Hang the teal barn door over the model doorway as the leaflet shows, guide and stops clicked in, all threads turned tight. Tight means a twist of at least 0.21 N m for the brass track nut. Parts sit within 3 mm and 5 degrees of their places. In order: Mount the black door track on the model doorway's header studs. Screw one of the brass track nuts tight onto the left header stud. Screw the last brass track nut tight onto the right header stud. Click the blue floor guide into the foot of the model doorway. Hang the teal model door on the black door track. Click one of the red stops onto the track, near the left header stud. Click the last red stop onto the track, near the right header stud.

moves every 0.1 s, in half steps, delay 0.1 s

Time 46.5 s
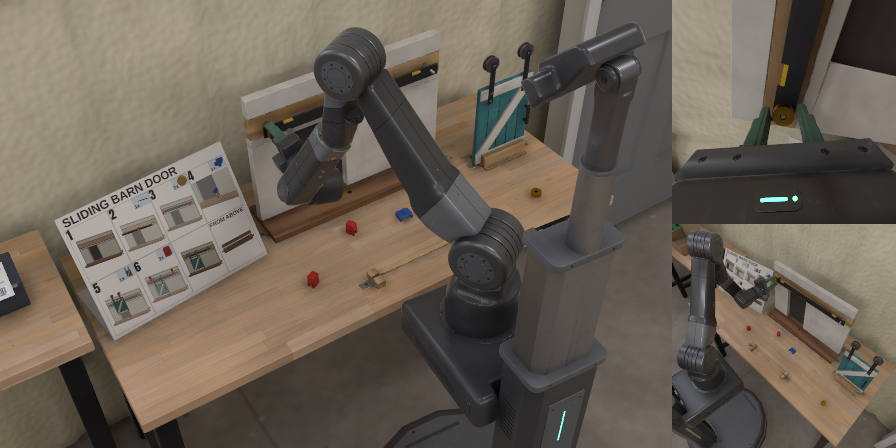C543 R450785638449500586533593519035e498696563

hold
R504498499501500498500
hold
hold
R504500499474500544492
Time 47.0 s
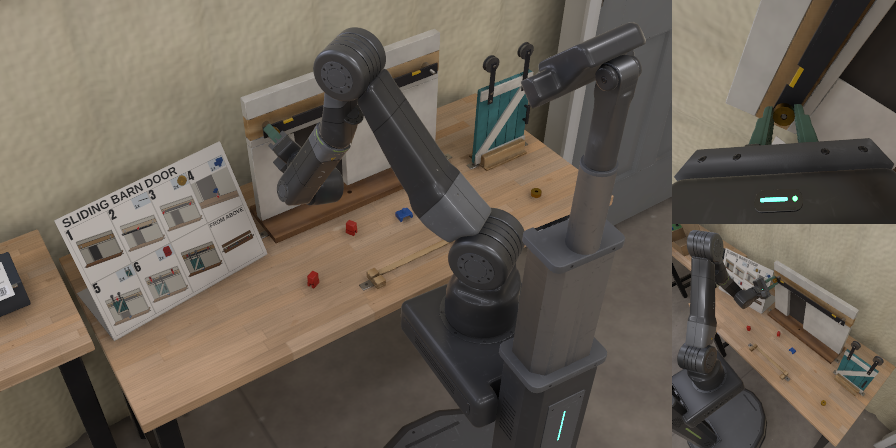C543 R450785638449500586547583528027e498696563

R504500499450500585500
R504500499441500598500
R504500499439500600500
R504500499439500600500
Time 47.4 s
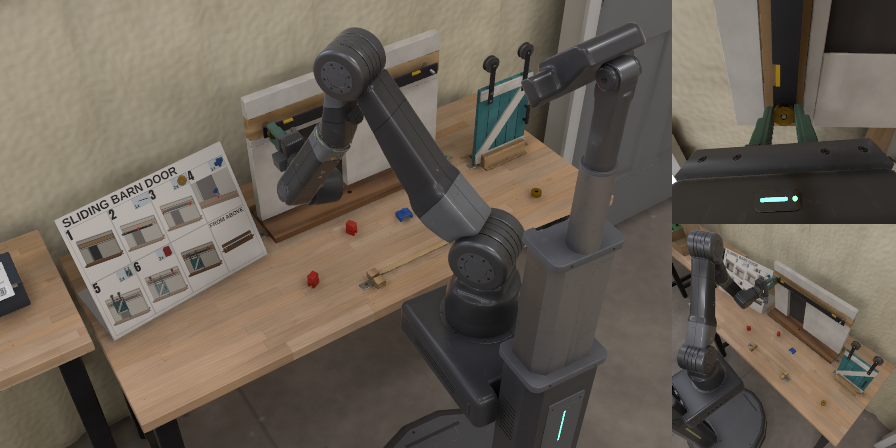C543 R450785638449500586499600500026e498696563

R504500499441500600500
R504500499441500598500
R502500499439500599500
R501500498439500600504
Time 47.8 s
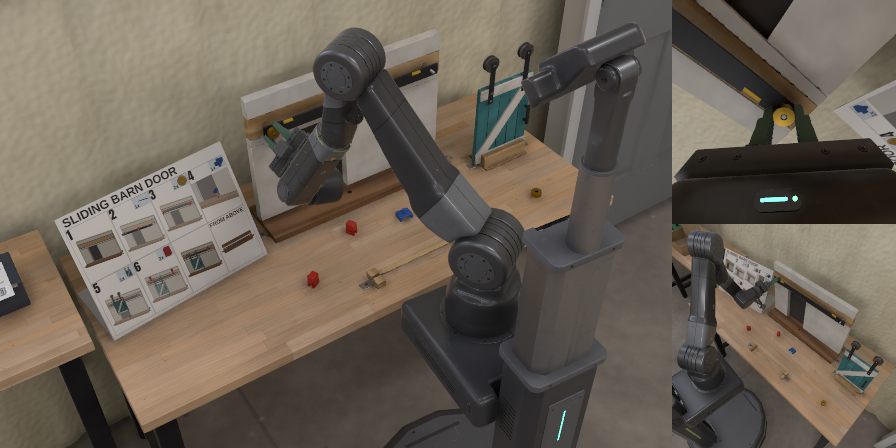C543 R450785638449500586433563460026e498696563

R501500498439500600500
R501500498441500600500
R502500499441500598500
R502500499441500598500
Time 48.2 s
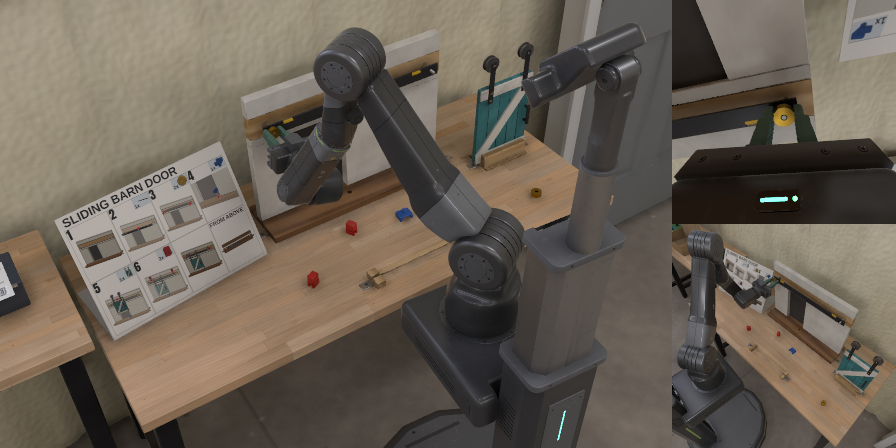C543 R450785638449500586416478450025e498696563

R502500499441500600500
R502500499441500600500
R502500499441500600500
R504500499441500600500
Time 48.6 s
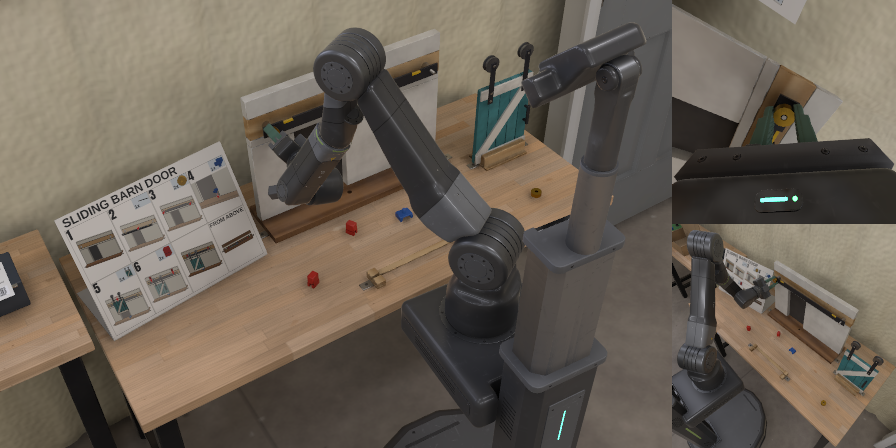C543 R450785638449500586462411477025e498696563

R504500499441500600500
R504500499441500600500
R502500499441500600500
R502500499441500600500
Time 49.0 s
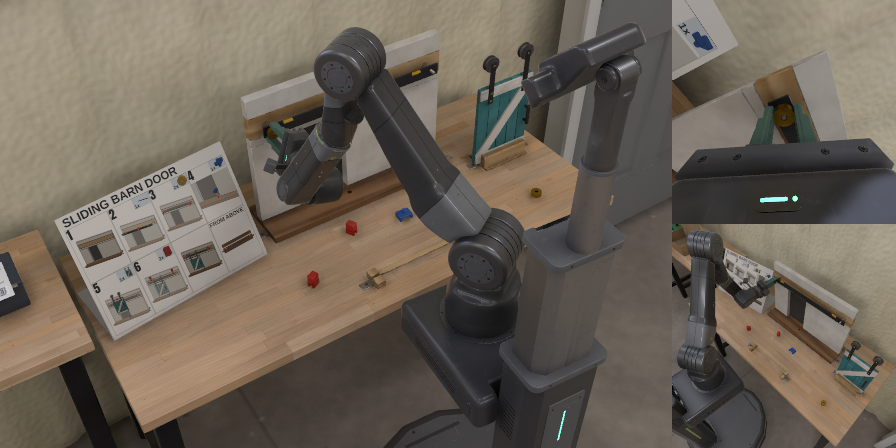C543 R450785638449500586536409521025e498696563

R502500499441500600500
R502500499441500600500
R502500499446500593510
R502500499467500556500
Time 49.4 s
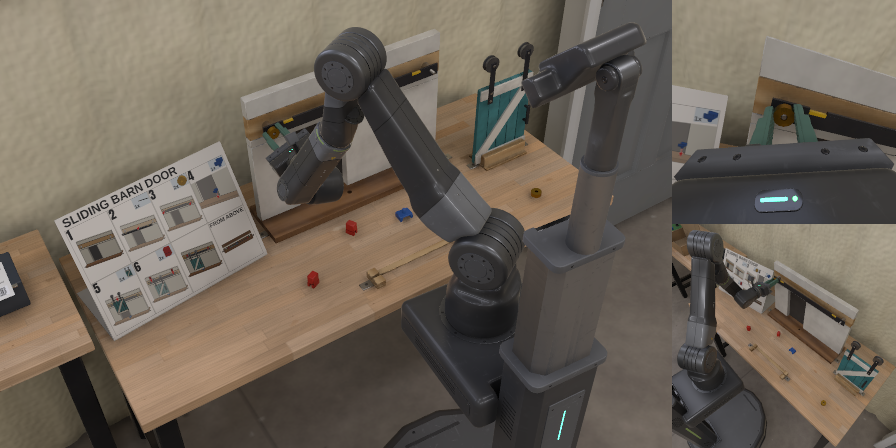C543 R450784638449500586583475550025e498696563

R502502499489500520500
hold
R503498497504500493500
R503496497526500458500
